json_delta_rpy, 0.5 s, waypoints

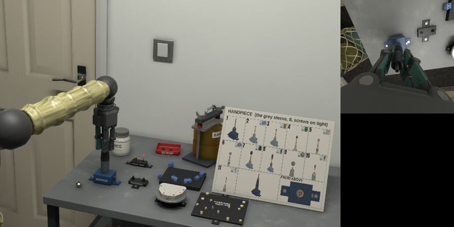R 625 -216 155, 0 0 -100, 61 -79 0, 24. Base. Camera 562 -1902 896, 17 93 -34, 99 -16 5

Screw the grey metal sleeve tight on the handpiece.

{"arm": {"position": {"x": 0.2, "y": -0.4, "z": 0.6}, "rotation": {"roll": -0.2, "pitch": -0.2, "yaw": -59.9}, "grip": 0.13}, "base": {"forward": 0.1, "left": 0.0, "turn_left": 0.0}}
